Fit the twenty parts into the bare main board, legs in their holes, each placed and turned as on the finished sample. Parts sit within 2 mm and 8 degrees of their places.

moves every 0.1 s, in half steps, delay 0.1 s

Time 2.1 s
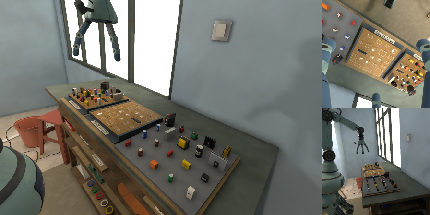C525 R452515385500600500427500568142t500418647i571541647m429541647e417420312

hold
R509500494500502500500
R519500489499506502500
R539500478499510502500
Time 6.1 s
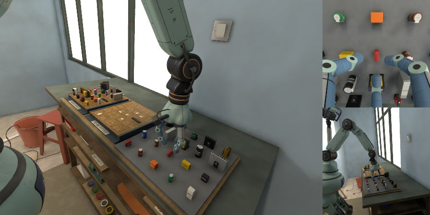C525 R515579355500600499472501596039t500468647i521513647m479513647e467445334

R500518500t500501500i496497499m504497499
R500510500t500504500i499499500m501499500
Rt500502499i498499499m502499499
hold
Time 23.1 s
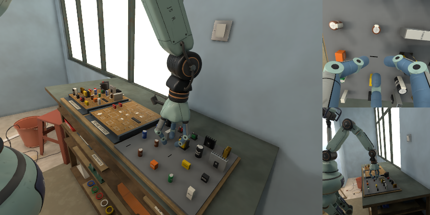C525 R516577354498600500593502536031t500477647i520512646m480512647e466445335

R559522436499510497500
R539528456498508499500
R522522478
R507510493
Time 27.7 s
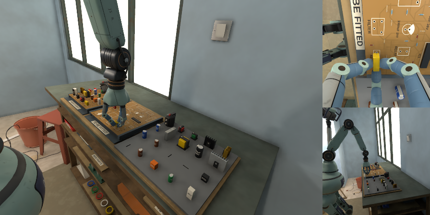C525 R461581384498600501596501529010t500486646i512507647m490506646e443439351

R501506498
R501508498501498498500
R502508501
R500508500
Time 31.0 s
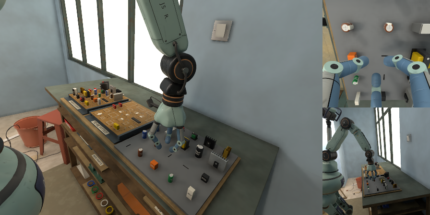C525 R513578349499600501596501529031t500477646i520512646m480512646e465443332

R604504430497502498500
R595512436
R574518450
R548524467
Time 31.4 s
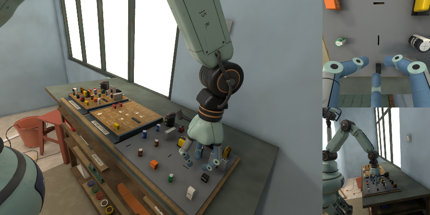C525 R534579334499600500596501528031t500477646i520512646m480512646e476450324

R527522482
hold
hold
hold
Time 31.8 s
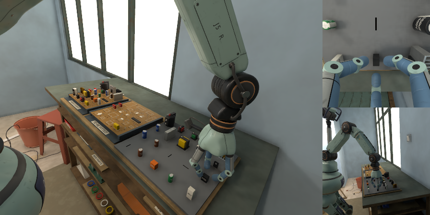C525 R539583331500600500596500528031t500477646i520512646m480512646e481455322

R500500500
R502502501t500504500i497498500m503498500
R502512501t500501500i498499500m502499500
R500520500t500503500i497498500m503498500
R500522500t500501500
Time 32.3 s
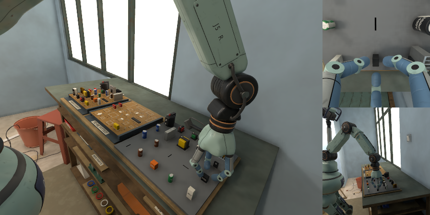C525 R539584331500600500596500528027t500479646i519511647m482511646e482456322

R500518500t500499500i499500500m500500501
R500512500t500501500i498499500m502499500
Rt500499500i499500500m501500500
Rt500502500i498499499m502499499
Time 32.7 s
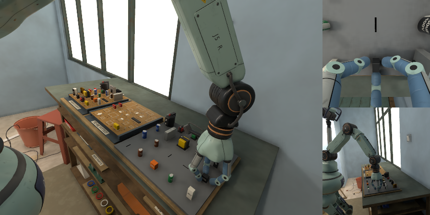C525 R539587331500600500596500528025t500479646i517510646m483510647e484458323

Ri501500500m499500500
Rt500504500i496498500m504497500
Rt500504500m504498500
Rt500504500i496498500
Rt500504500i496497500m505498500
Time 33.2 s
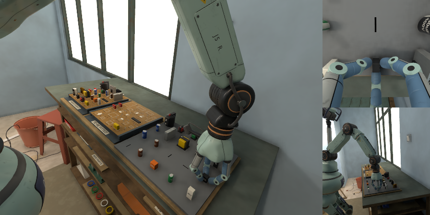C525 R539588331500600500596500528016t500483646i513508647m486508647e484458323

Rt500501500i500499500m501500500
Rt500503499i496497498m504497498
R500498500m504497497
R499488502t500504498i494497497m505497497
R496474502
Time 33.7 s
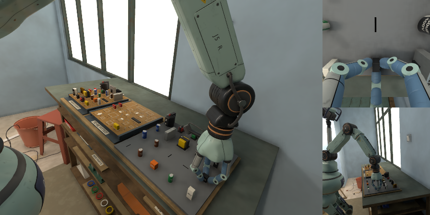C525 R540587331500600500596500528014t500484647i513507647m488507647e483458323

R483454511m504498499
R468442522i495497498
R447454540
R429474554
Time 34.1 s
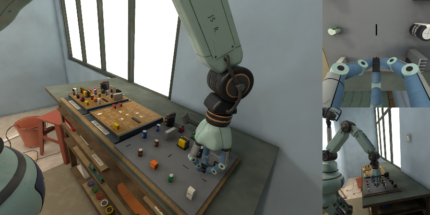C525 R536578333500600500596500528013t500485646i512507646m488507647e478451323

R412488564
R403496570501500503500
R402500572
R401502574
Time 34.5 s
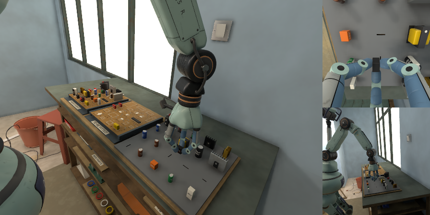C525 R518575347500600500596500528013t500485646i512507647m488507647e467443330

R401500574
R401500574
R402500572
R402500572
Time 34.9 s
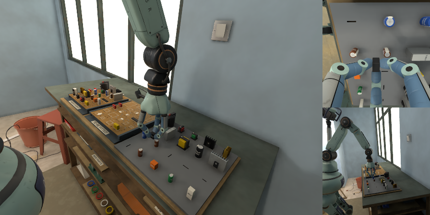C525 R496575363500600500596500528013t500485646i512507647m488507647e456439337

R402500572
R401502574
R401500574503500502500
R402500572
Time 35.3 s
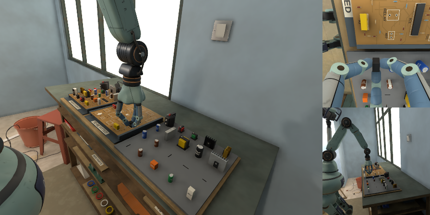C525 R474575379500600499596500528013t500485646i512507647m488507647e446437345

R402500572
R405502571
R413512567501498503500
R428524555
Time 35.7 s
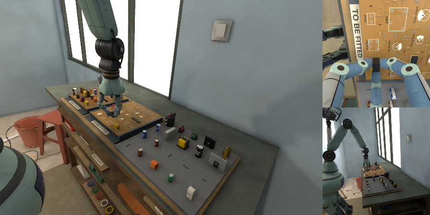C525 R453575394500600500596500528013t500485646i512507647m488507647e436437352

R450530539
R470528523
R486518510
R495506504502500501500
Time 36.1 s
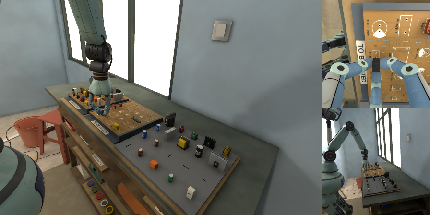C525 R441581403499600500596501529013t500485646i512507647m488507647e432442361

Ri496496498m504498498
hold
hold
R503502499503500499500
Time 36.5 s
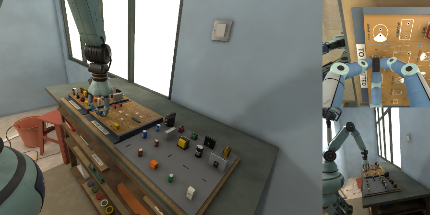C525 R440581403499600501596501529013t500485646i512507647m488507647e432442361

R503504499
R501506498
R500508500
R500508500
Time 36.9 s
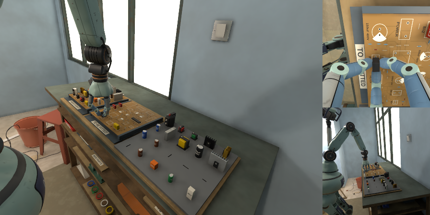C525 R440582403499600502596500529013t500485646i512507647m489507647e432443362

R500508500
R500508500
R500506500
R500504500
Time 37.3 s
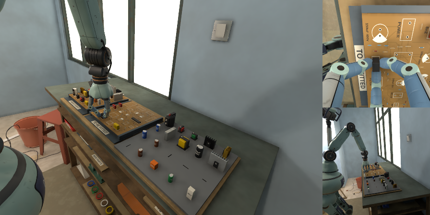C525 R440584403499600502596500528013t500485646i512507647m489507647e433444363

hold
hold
R500500500
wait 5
Rt500502499i497498498m501499499
R498500499t500501500i499500500m501500500
Rt500498500i502501500m498501500
Rt500496500i504502500m497502500
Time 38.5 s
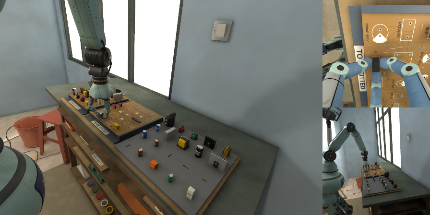C525 R440584403499600502596500529013t500484647i513507647m488507646e433444363

Rt500490500i509505500m491505500
Ri509505500m490505500
Rt500495500i506504500m493504500
Rm496502500
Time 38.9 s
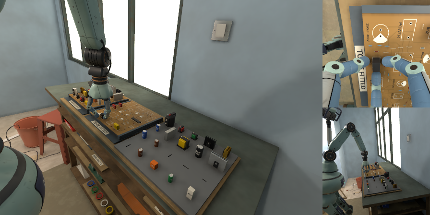C525 R440584403499600502596500529029t500476647i520511647m482510646e433444363

hold
hold
R505494496
R514482486
R531466468
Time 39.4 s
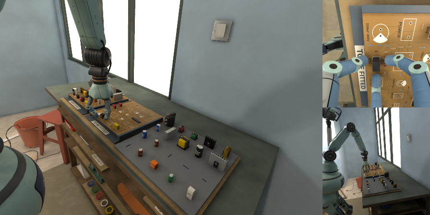C525 R440584403499600502596500529035t500475647i522513647m478512646e433444362

R552450446500502500500
R570448426
R583464414
R589484408498500499500
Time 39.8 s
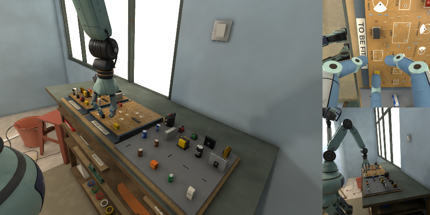C525 R451574392499600502596500528035t500475647i522513647m478512646e436436350

R592494405497500498500
R592498405
R592500405
R592504405497500498500
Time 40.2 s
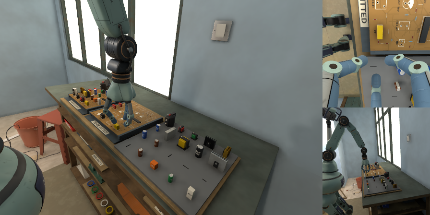C525 R471572372499600502596501528035t500475647i522513647m478513646e443433339

R592508405
R588520410
R581540417496500499500
R567550431
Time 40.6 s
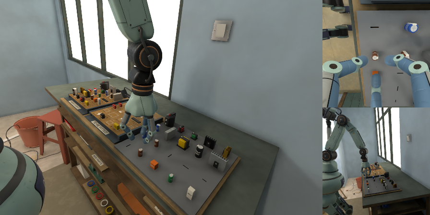C525 R490574351499600502596501528035t500475647i522513647m478513646e453434331

R544544455
R524528475
R511512491
hold
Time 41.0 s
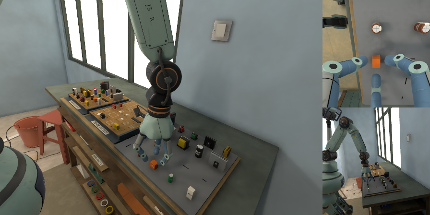C525 R501582340499600500596501528035t500475647i522513647m478513646e465441329

hold
hold
R497512501t500502499i498499499m502499499
R497522501i498498499
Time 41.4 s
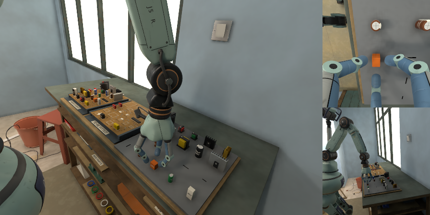C525 R501583340499600500596501528035t500475647i522513647m478513646e465442329

R500522500t500501500
R502518501
R500510500i499500500
R500504500i499500500
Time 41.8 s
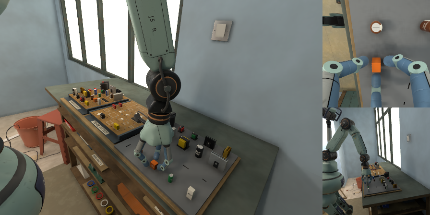C525 R501587340499600500596501528031t500476646i520511646m480512646e468444331

Rt500501500
hold
Rt500502500i499499501m502499501
Rt500501500i499500500m500500501
Rt500503499i496498499m503499499
Rt500504500i496498500m504498500
